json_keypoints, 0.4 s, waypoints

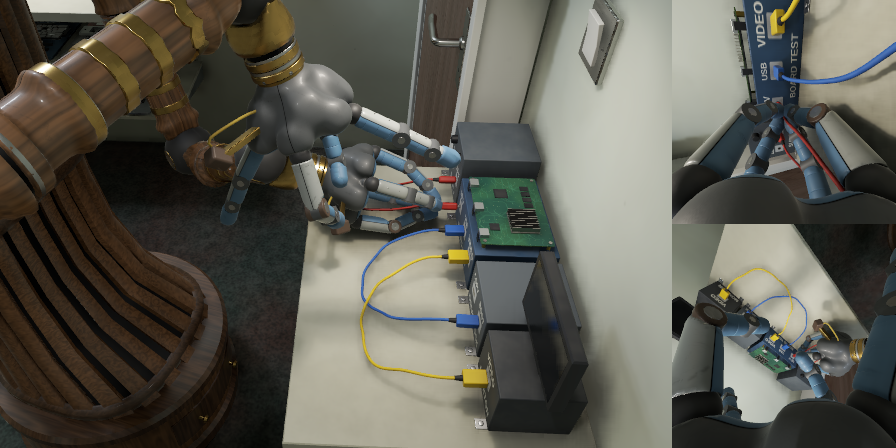R 665 -148 197, 35 4 -93, -26 96 -5, 60, tips 0 -40 171, 146 0 157, 0 40 171, -146 0 158. L 756 53 44, 94 23 -27, -2 -73 -68, 1, tips 0 11 180, 12 0 179, -2 -9 179, -10 0 179. Camera 832 -670 679, -22 69 -69, 95 31 0
{"right": {"points": [622.3, -153.2, 309.1, 675.0, -186.7, 199.1, 654.4, -109.6, 194.8], "thumb": [0.0, -39.9, 170.9], "index": [146.0, 0.0, 157.4], "middle": [0.0, 39.6, 170.8], "ring": [-146.0, 0.0, 157.6]}, "left": {"points": [643.5, 26.2, 76.2, 755.7, 45.6, 37.1, 756.1, 60.8, 51.1], "thumb": [0.0, 11.1, 179.6], "index": [11.5, 0.5, 179.3], "middle": [-1.9, -9.2, 178.7], "ring": [-9.5, 0.4, 178.8]}}

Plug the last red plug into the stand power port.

{"right": {"points": [622.8, -153.1, 309.0, 675.5, -186.7, 199.0, 654.8, -109.4, 194.7], "thumb": [0.0, -40.2, 171.3], "index": [145.9, 0.0, 157.5], "middle": [0.0, 40.0, 171.0], "ring": [-145.7, 0.0, 157.4]}, "left": {"points": [655.2, 29.5, 74.9, 767.2, 48.9, 35.2, 767.7, 63.6, 48.7], "thumb": [0.0, -0.6, 173.0], "index": [-4.9, 0.0, 169.3], "middle": [-0.4, 6.0, 170.0], "ring": [5.2, 0.4, 169.7]}}
